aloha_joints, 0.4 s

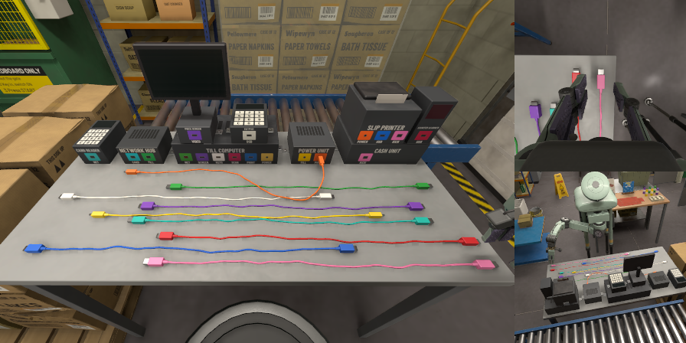R joints 117 100 -77 103 88 -97 77, 437 -497 85, 0 -26 -97, -100 0 0, 42. Torso joints 614. Base. Head 0 45. Camera 237 0 496, 71 0 -71, 0 -100 0
[2.040, 1.740, -1.345, 1.805, 1.531, -1.689, 1.338, 0.35, 0.614, 0.000, 0.000, 0.000, 0.000, 0.785]

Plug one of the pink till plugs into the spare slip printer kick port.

[2.053, 1.691, -1.393, 1.864, 1.479, -1.657, 1.384, 0.23, 0.614, 0.000, 0.000, 0.000, 0.001, 0.785]
